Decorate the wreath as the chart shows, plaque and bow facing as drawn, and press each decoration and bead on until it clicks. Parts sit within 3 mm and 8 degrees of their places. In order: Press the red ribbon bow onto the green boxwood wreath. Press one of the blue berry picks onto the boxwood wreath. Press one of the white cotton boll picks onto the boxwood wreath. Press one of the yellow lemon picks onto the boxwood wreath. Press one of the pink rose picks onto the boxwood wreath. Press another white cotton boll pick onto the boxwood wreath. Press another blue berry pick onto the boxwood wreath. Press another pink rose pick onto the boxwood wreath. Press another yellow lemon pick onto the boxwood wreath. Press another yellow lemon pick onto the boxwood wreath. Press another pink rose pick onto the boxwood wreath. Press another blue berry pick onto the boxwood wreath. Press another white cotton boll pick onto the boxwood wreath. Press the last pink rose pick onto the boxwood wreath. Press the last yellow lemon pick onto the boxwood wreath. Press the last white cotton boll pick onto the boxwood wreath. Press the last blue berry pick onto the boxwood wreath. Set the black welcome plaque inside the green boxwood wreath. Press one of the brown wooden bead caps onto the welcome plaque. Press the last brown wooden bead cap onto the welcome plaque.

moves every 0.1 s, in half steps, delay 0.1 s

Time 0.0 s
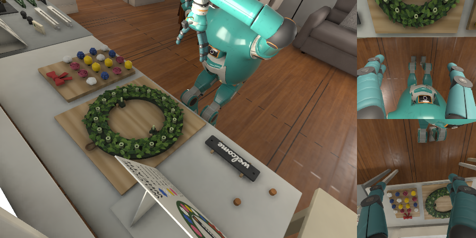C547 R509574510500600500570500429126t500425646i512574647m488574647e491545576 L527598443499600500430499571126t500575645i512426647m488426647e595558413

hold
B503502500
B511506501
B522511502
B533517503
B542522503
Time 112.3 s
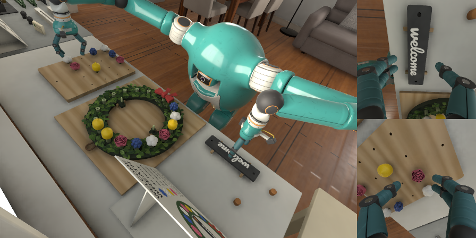C547 R397635456501600499405501469065t500458645i512540646m488540647e443586514 L578640352500600500433500426080t500549646i512452647m488452647e653582349

R498516502
hold
R500500500
hold
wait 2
R500514500t500505500i500495500m500495499
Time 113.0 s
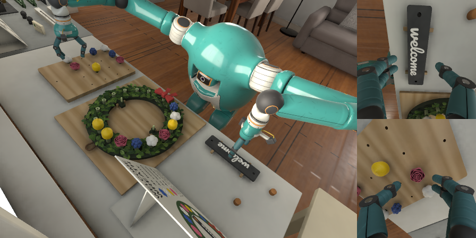C547 R397637456501600500405500468065t500458645i512540646m488540647e443586515 L578640352500600500433500426080t500549646i512452647m488452647e653582349

R500528500502502502500e502496502
R500540500t500505500i500495500m500495500e500502502
R500542498t500505500i500495500m500495500e500506502
R500540498t500505500i500495500m500495500e498508500
R500528498t500505500i500495500m500495500
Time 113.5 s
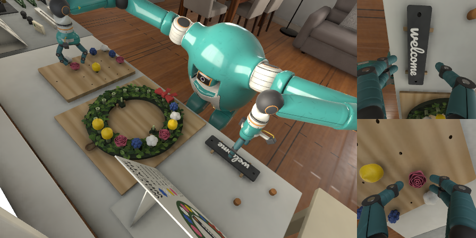C547 R397647456500600501405500469050t500466645i512533646m488533646e443587515 L578640352500600500433500426080t500549646i512452647m488452647e653582349

R500518500t500504500i500495500m500496500
R500510500t500504500i500495500m500496500
R500506500t500504500i500495500m500496500
Rt500504500i500495500m500496500
Rt500504500i500495500m500496500
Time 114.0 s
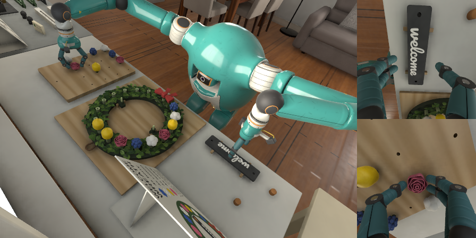C547 R397650456500600500405500469037t500472645i512526647m488527646e443588515 L578640352500600500433500426080t500549646i512452647m488452647e653582349

Rt500504500i500495500m500496500
Rt500499500i500499500m500496500
Rt500506498i500496498m500496499
R500498500t500518494i500487496m500488497
R500486500t500528489i500480493m500481494
R500470500t500526490
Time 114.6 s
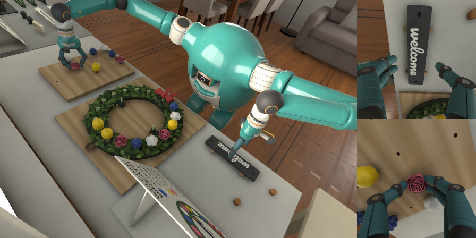C547 R397649456500600500405500469032t500475645i512523646m488524646e443588515 L578640352500600500433500426080t500549646i512452647m488452647e653582349

R502444496t500526490i500479493m500480493
R507422489t500526489i500478492m500479492
R518416468
R531422447i500477492m500478492
R541438429500498498500t500528488i500476492m500477492
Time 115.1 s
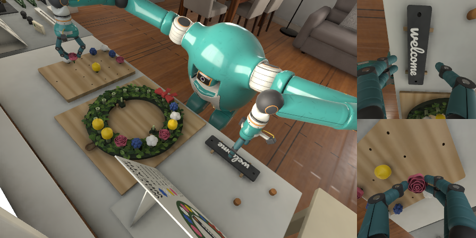C547 R400631451499600500405499469031t500476645i512523646m488524646e442584511 L578640352500600500433500426080t500549646i512452647m488452647e653582349

R549454417
R551470410e492484435
R554482408t500528487i500476491
R554490406
R554496404
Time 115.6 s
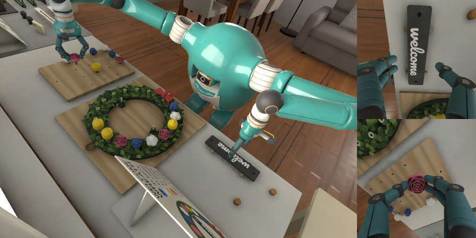C547 R413622428500600500405500469030t500476645i512523646m488524646e441582493 L578640352500600500433500426080t500549646i512452647m488452647e653582349

R554500404
R554500406
R554500408
R554500406
R554500406500498500500
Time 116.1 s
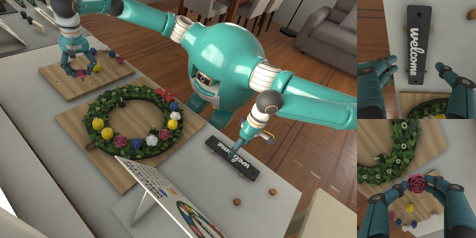C547 R429621401500600500405500469030t500476645i512523646m488524646e443582470 L578640352500600500433500426080t500549646i512452647m488452647e653582349

R552502408
R549506413e536492422
R544510425
R531512447
R516516472
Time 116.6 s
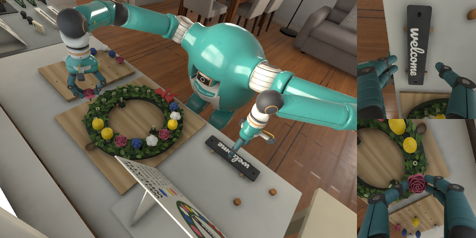C547 R442623378500600501405500468030t500476645i512523646m488524646e452581450 L578640352500600500433500426080t500549646i512452647m488452647e653583349

R505512489
hold
hold
hold
hold
R500514500
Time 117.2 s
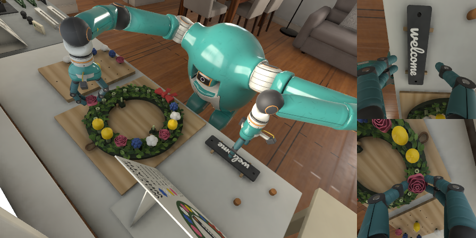C547 R443625376500600500405500468030t500476645i512523646m488524646e452582449 L578640352500600500433500426080t500549646i512452647m488452647e653583349

R500530502
R500548502
R498556500
R498550500
R500540500
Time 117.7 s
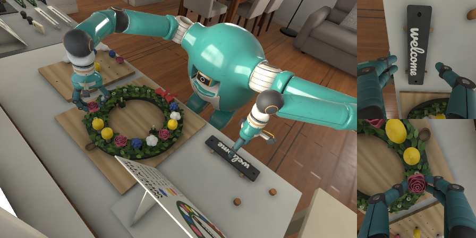C547 R443636376500600500405500468030t500476645i512523646m488524646e450588450 L578640352500600500433500426080t500549646i512452647m488452647e653583349

R500532500
R500526500
R500526500
R500526500
R500524500
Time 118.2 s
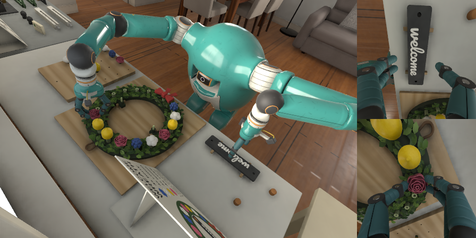C547 R443644376500600500405500468030t500476644i512523646m488524646e449591451 L578640352500600500433500426080t500549646i512452647m488452647e653583349

R500530500
R498530500
hold
hold
R498514500t500515495i500488497m500488497
R500500500t500501500i500500501m500500501
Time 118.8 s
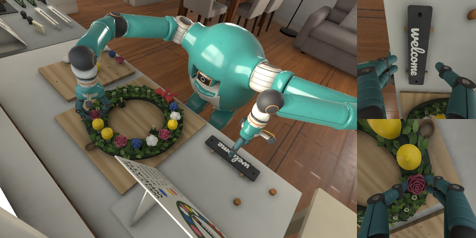C547 R443644376500600499405499468030t500476644i512523646m488524646e449592451 L578640353500600500433500426080t500549646i512452647m488452647e653583349

R500498498t500499500i500501500m500501500
R500496498t500498500i500503500m500503500
R500484500t500498500i500504500m500504500
R500470502t500493500i500510500m500508500
R500448514t500489500i500511500m500510500
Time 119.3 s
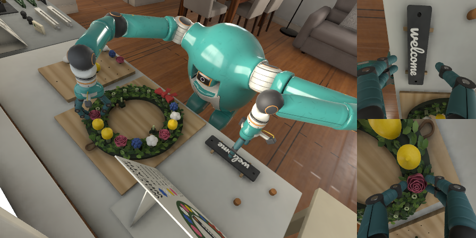C547 R443643376500600500405500468037t500472645i512526646m488527646e449591451 L578640352500600500433500426080t500549646i512452647m488452647e653583349

R498434530t500491501i500509500
R494444562500502500500
R493462590500504500500
R491480604500504500500
R491492608502504500500
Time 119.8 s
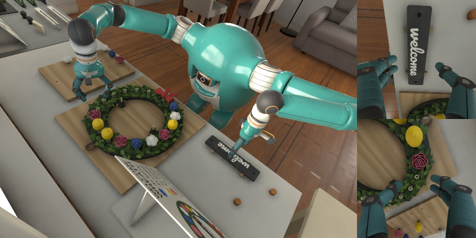C547 R442628392499600499405499469058t500462645i512537647m488537646e443584469 L578640352500600500433500426080t500549646i512452647m488452647e653583349

R491498608502506498500
R489500607502506498500e489494605
R490500610500506498500e499488609
R491502608500506498500
R491502608
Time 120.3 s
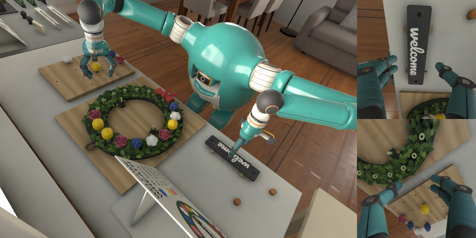C547 R439627419499600499403499474058t500462646i512537647m488537646e440583493 L578640352500600500433500426080t500549646i512452647m488452647e653582349

R491500606502504498500
R491500608502506500500
R491500608500506500500
R491500608500506498500
R489500605500506498500
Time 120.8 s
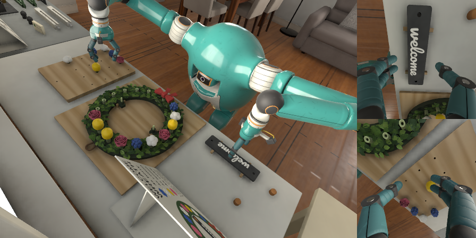C547 R436628452500600499402499479058t500462646i512537647m488537646e450581528 L578640352500600500433500426080t500549646i512452647m488452647e653582349

R491502606502504500500
R491502608502504500500
R491504608500506500500e569498575
R491510604500506500500
R491524592
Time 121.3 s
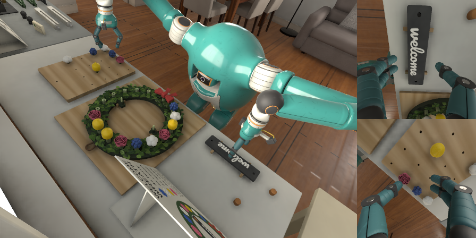C547 R434628481500600499401499484058t500462646i512537647m488537646e469579550 L578640352500600500433500426080t500549646i512452647m488452647e653582349

R493536576502502500500
R496536546
R498530520500502500500
R498516504
hold
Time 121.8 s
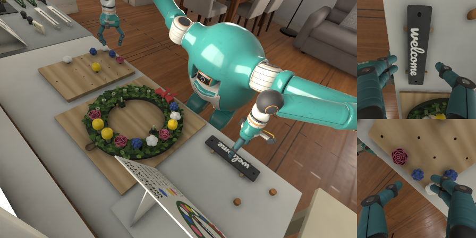C547 R432637495500600500401500486058t500462646i512537647m488537646e477579556 L578640352500600500433500426080t500549646i512452647m488452647e653582349

R500500500
hold
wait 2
R500514500t500505500i500495500m500495500
R500530500
R500540502t500505500i500495500m500495500
